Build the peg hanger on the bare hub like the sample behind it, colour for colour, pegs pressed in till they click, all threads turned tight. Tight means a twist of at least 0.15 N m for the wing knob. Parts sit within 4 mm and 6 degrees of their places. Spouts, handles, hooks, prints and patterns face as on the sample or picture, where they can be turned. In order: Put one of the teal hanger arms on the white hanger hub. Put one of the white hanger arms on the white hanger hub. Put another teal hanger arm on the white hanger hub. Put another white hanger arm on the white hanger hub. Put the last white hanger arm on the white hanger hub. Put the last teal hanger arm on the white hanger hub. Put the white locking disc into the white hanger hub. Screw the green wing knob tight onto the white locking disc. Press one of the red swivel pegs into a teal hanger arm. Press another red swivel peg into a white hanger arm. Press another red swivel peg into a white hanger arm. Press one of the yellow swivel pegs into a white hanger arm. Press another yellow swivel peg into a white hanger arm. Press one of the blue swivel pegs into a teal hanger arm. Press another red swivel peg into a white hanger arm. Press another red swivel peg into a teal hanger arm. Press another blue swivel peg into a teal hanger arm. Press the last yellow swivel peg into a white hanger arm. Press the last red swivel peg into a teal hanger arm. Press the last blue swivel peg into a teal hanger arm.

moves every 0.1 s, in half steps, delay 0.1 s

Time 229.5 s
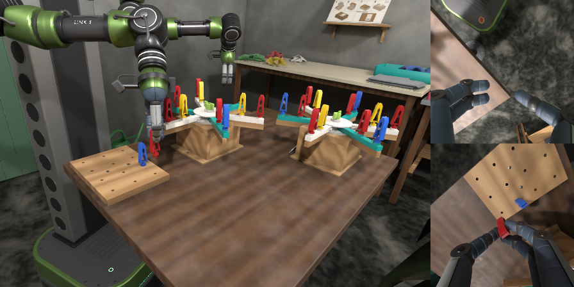C525 R470558393500600500474500597000t500491644i512513647m488503644e379500412 L516560532500600500499500600038t500528630i512473631m488474631e430500509

R538378553
R555394574503502503500i500487495
R567412590
R575432600505502503500
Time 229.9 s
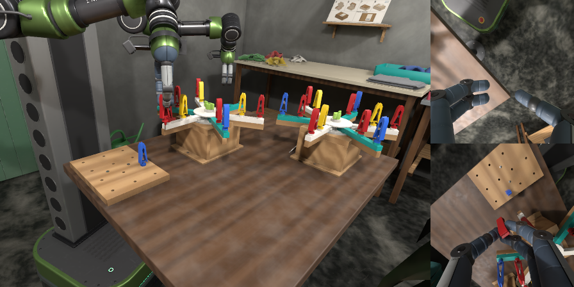C525 R476540401499600500475500597000t500491644i512513647m488502644e386501411 L516560532500600500499500600038t500528630i512473631m488474631e430500509

R581448607505502503500
R582462613505504503500
R585472614505504503500
R585480616505504503500
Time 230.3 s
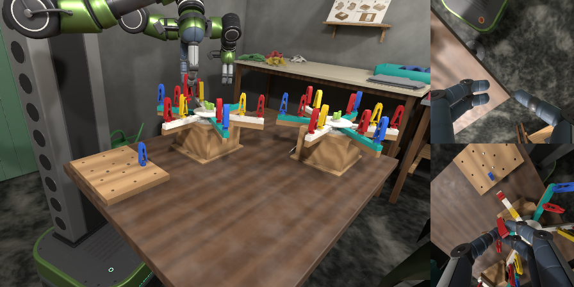C525 R489532417497600502476498597000t500491644i512513647m488502644e403500414 L516560532500600500499500600038t500528630i512473631m488474631e430500509

R587486616505502503500
R587490616505502503500
R587492616505502503500
R585504614505502503500
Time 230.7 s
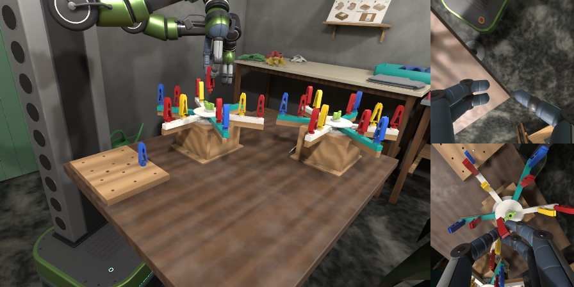C525 R503530435495600504478495597000t500491644i512513647m488502644e420495422 L516560533500600500499500600038t500528630i512473631m488474631e430500509

R582518611505502503500
R571544597
R556564578
R536570549502502500500
